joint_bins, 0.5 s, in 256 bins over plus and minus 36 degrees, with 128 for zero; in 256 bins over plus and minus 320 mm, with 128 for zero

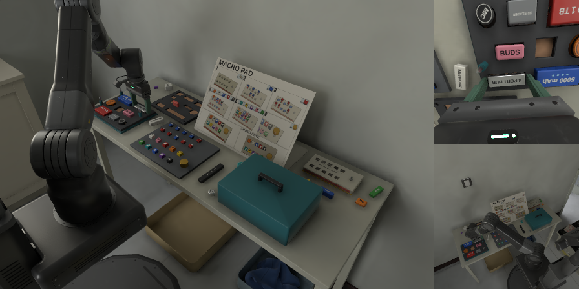R joints -46 61 69 0 50 -136, 523 383 32, 0 0 -100, -3 100 0, 86. Torso joints 450. Base. Camera -116 -669 759, 57 54 -62, 68 -73 -1

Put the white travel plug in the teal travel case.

127 112 131 128 141 129 199 128 128 128 128
